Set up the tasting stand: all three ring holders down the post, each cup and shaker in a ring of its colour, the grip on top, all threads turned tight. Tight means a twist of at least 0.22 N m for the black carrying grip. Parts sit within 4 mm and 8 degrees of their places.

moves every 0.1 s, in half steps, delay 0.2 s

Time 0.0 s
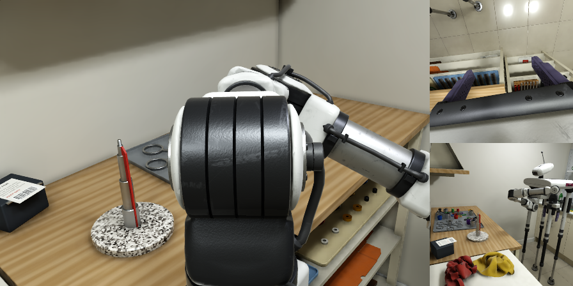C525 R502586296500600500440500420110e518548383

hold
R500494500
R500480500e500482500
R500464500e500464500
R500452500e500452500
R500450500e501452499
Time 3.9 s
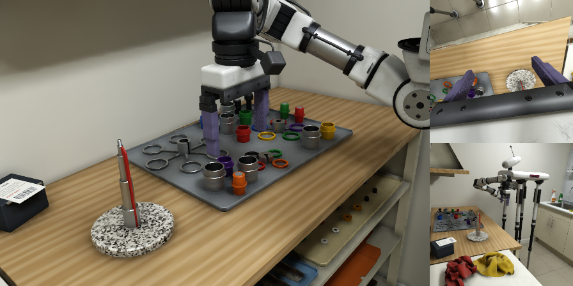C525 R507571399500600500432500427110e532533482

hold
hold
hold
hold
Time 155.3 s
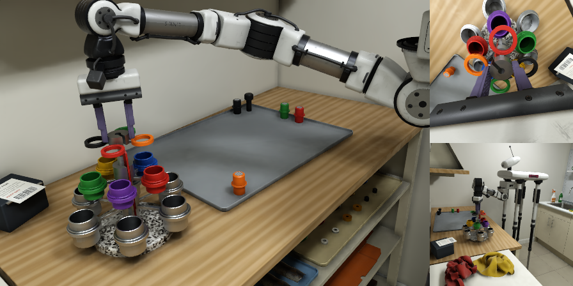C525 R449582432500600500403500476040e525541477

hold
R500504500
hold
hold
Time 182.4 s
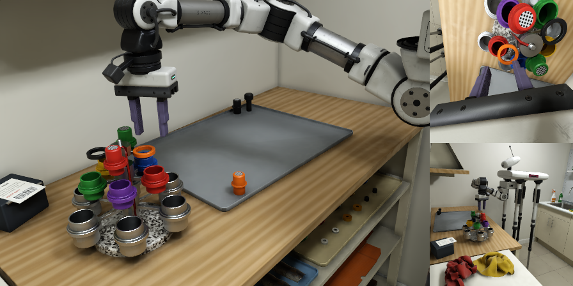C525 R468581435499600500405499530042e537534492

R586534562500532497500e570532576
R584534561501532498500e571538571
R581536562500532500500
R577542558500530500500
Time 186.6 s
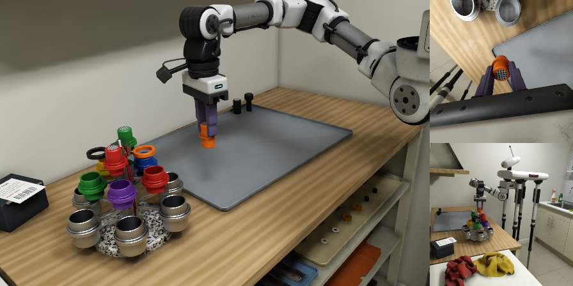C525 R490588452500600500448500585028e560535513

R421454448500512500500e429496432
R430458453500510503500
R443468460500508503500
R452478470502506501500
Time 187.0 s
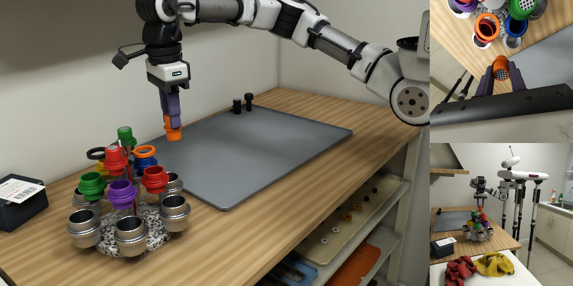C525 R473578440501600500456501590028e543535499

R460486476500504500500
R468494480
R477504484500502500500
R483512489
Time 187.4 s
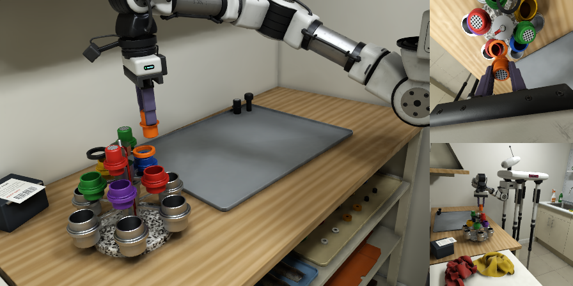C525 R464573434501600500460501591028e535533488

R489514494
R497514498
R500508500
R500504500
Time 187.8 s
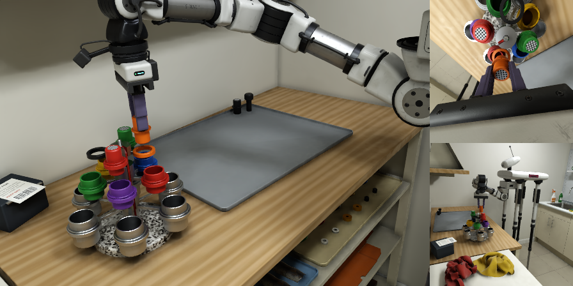C525 R460575432501600500460500592028e532534484

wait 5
R502500501
hold
hold
hold
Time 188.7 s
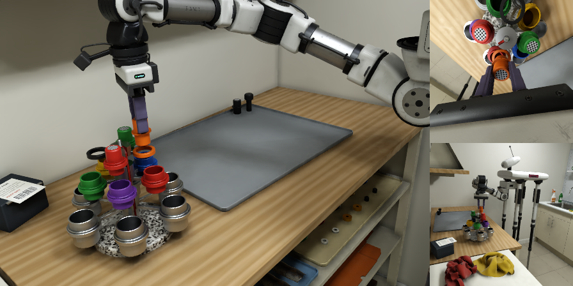C525 R461576432501600500460500592028e532534485

R501506498
R501514498
R500518500
R499518502
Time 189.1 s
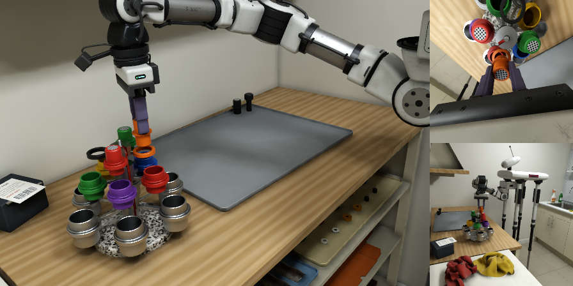C525 R461577432501600500460500592028e532535485

R500518500
R500518500
R500512500
hold
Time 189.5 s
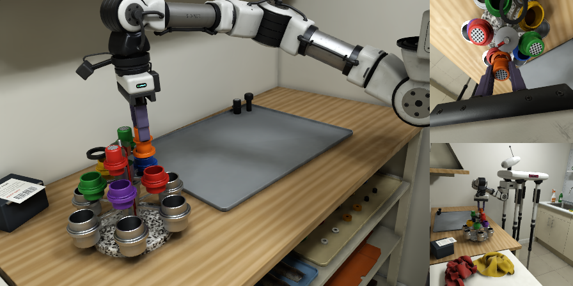C525 R461581432501600500460500592028e532536486

hold
hold
R500512497
R500522497500500500514
R500522500
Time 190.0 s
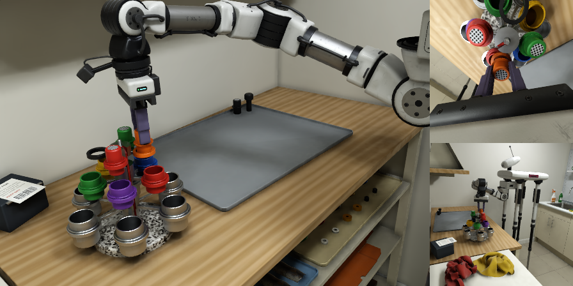C525 R461582432501600500460500592028e532537486

hold
R500504500
hold
hold
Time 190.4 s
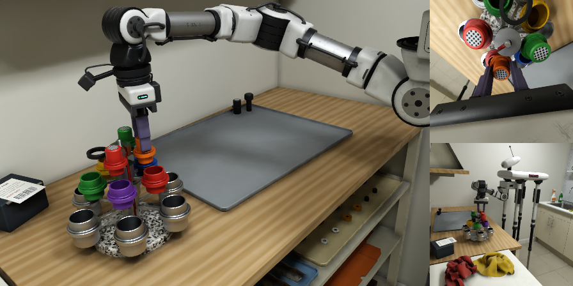C525 R461586432501600500460500592040e531539487

hold
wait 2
R500474500
R502450504
R510446523
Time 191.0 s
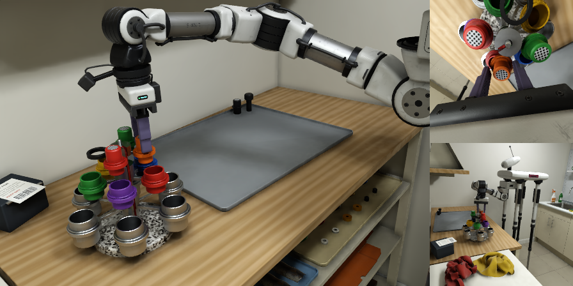C525 R461586432501600500460500592042e531539487

R516464548499502502500
R523490577498506506500
R530512598497508508500
R535524607495510509500
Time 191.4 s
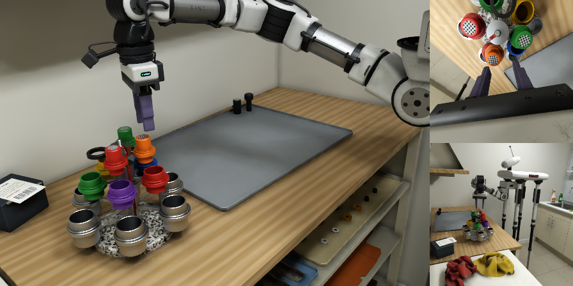C525 R463576438500600499461500592042e534534489

R534530606497510510500
R534530606497510510500
R534530606498510509500
R533530607498510509500
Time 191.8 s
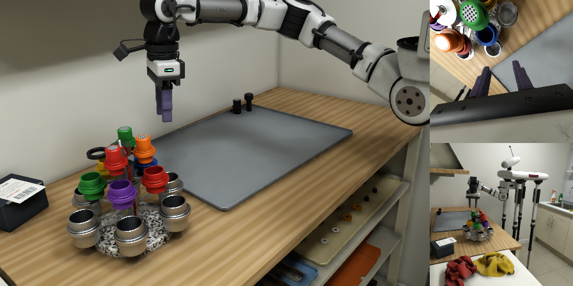C525 R469581458493600497467500594042e549537506

R534528606497510510500
R533528607497510510500
R533528607498510509500
R533530607498510509500
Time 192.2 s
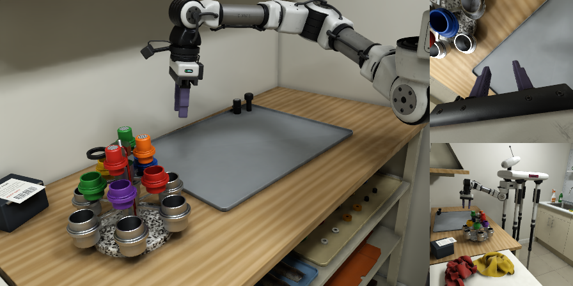C525 R477588482485599496474500597042e566541519

R534530606497510510500
R535530607497510510500
R534528606500510510500
R533528607500510510500
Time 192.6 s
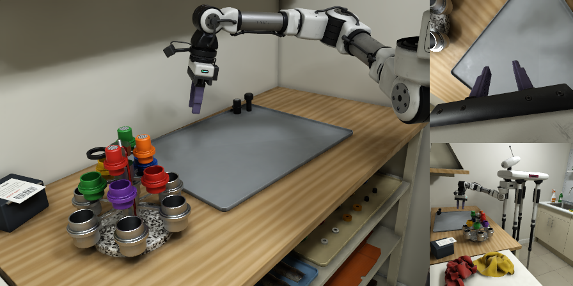C525 R484594505477597495481501598042e582548527

R534528606500510510500
R534530608500510510500
R534530608500510510500
R533530607500510510500e545542505
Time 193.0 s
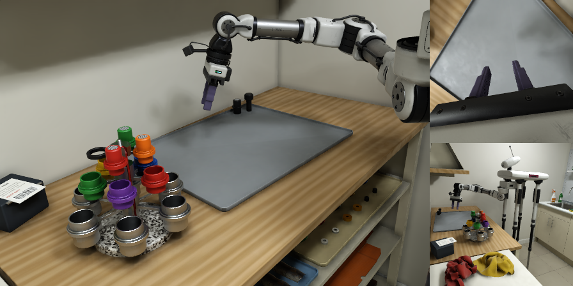C525 R491600527470595496488500599042e596555531

R534528606500510510500
R534528606499510512500
R534528608500510510500
R534526608500510510500
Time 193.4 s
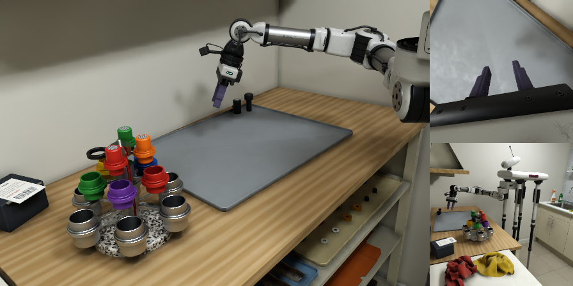C525 R497605547464593498494500600042e606563532

R534524608501510511500
R534522608501510511500
R534520608501510511500
R534518608501510511500
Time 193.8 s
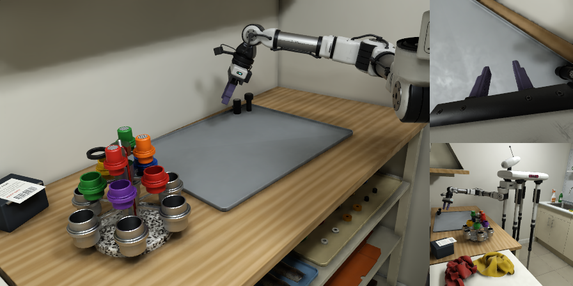C525 R505611572456590501502500600042e611569532

R534514608501510511500
R532510599501508508500
R526510587502506507500
R519506566502504504500
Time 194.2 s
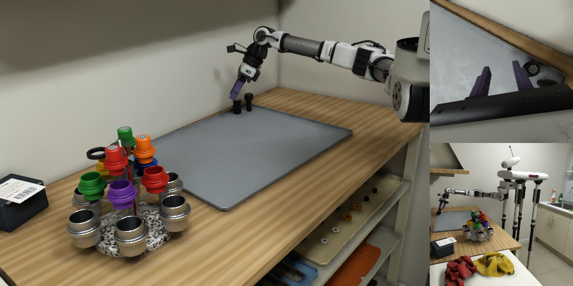C525 R512615595449586504509501600042e609573532

R514504544
R505500522
hold
hold
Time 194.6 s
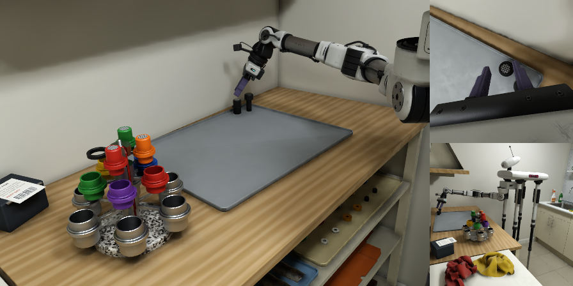C525 R516616608448585506511500599042e601574532

hold
R497516500
R496532502
R496540502
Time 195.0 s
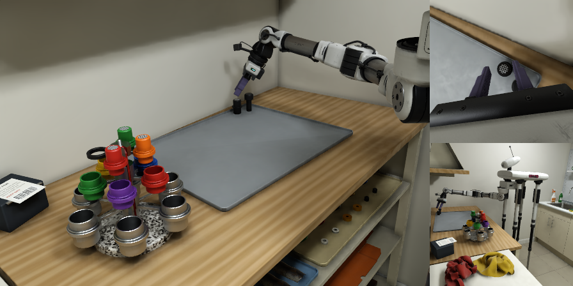C525 R516616608448585506511500599042e600573532

R499536502
R500530500
R500524500500502500475
R500514500
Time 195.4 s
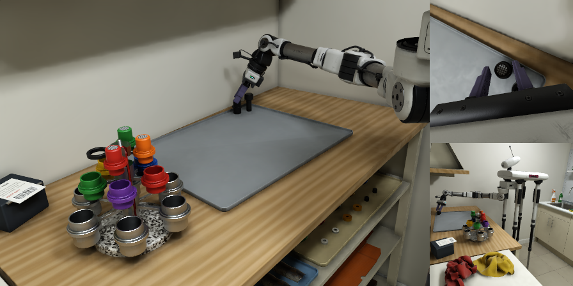C525 R515624608448585506511500599042e599577532

R500508500
hold
R500502500
hold
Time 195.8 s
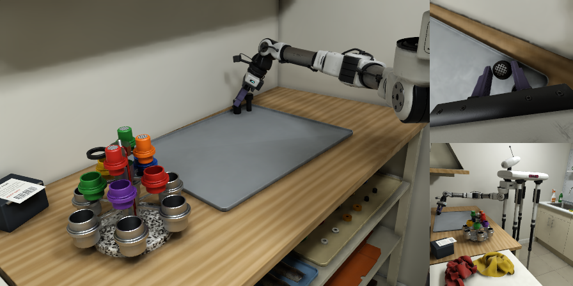C525 R515626609448585506512500599030e599578532

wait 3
R500478500
R498454496
R490436477
R480434454
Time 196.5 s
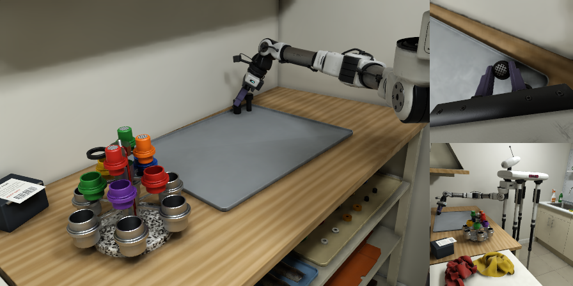C525 R515625609448585506512500599028e599578532

R466444427
R457456410
R451466398
R451466398
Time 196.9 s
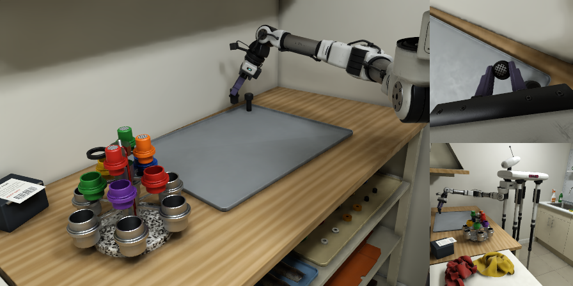C525 R511612600448585507512500599028e606573532

R451468398500498500500
R451468398
R449468396
R450468395
